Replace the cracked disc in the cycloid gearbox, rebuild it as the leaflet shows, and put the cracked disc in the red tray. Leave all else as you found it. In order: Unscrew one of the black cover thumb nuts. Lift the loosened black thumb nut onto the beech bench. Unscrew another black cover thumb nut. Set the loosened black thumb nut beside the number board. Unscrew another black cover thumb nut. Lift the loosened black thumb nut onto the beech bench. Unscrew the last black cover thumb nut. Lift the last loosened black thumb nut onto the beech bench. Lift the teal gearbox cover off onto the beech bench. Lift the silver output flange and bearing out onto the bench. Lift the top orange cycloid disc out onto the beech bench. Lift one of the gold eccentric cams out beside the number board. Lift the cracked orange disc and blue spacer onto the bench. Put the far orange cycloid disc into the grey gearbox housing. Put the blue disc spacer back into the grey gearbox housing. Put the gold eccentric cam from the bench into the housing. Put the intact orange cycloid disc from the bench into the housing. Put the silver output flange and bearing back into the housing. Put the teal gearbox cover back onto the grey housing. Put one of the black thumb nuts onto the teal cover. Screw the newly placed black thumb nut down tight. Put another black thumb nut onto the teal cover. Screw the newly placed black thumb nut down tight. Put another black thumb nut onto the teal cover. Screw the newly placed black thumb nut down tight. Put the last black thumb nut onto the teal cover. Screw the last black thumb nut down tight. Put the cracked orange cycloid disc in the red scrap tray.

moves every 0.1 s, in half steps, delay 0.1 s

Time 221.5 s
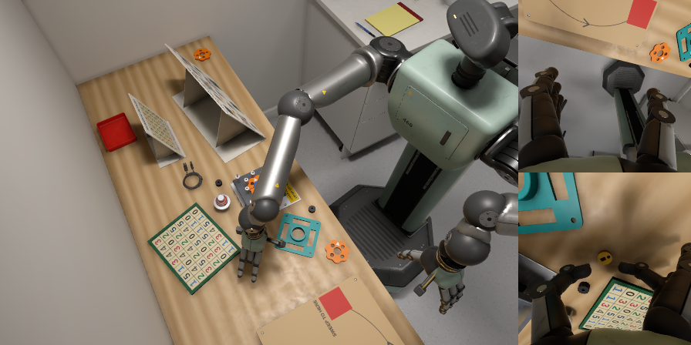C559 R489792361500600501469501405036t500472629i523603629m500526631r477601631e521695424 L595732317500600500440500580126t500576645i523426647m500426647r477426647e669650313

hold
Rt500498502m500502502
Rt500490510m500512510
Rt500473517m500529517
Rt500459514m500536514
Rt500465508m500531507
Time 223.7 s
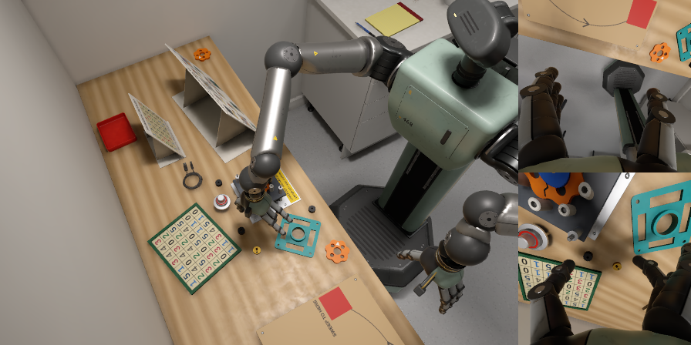C559 R490773383499600501593501464087t500445645i523603629m500550647r477600631e513673448 L595732317500600500440500580126t500576645i523426647m500426647r477426647e669650313

R503470557500408498500t500501500r500502498e495478550
R505472559500408498500t500503500m500502500e497480552
R504474561500406498500t500505500m500502500e501476548
R505476559502408498500i500501499e499486550
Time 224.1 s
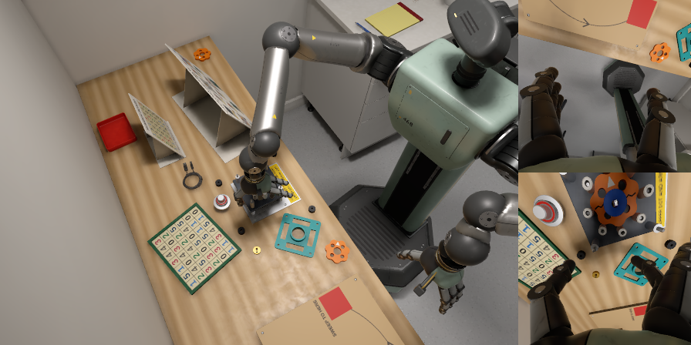C559 R491767395500600502595500532085t500446645i523602630m500548647r477602630e512668460 L595732317500600500440500580126t500576645i523426647m500426647r477426647e669650313

R504482561502408500500i500502498e497492552
R502490562500406498500
R503504558500406498500e496504548
R503524553502408498500e492518537
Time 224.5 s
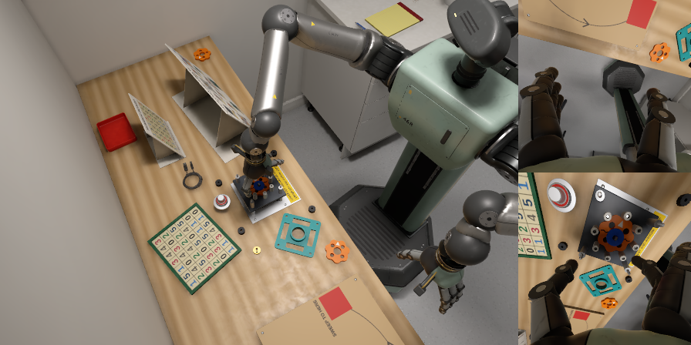C559 R491763407499600502552498585082t500449645i523601631m500549647r477602630e512664473 L595732317500600500440500580126t500576645i523426647m500426647r477426647e669649313

R505536537502422498500e488530523
R502540516500444498500e487530507
R501532506500466498500e490522497
R502516502500486500500
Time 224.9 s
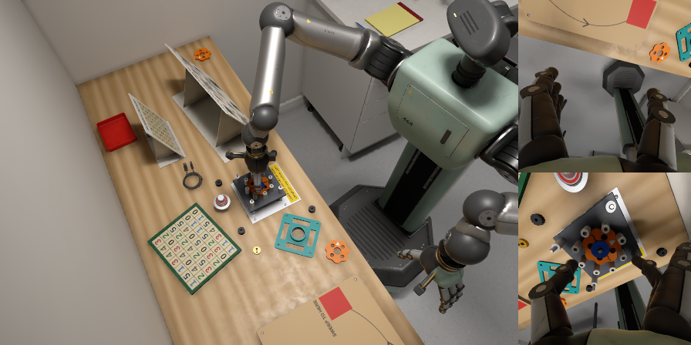C559 R492770415500600503498497600082t500449645i523601631m500549647r477602630e510669479 L595732317500600500440500580126t500576645i523426647m500426647r477426647e669650313

hold
hold
hold
hold
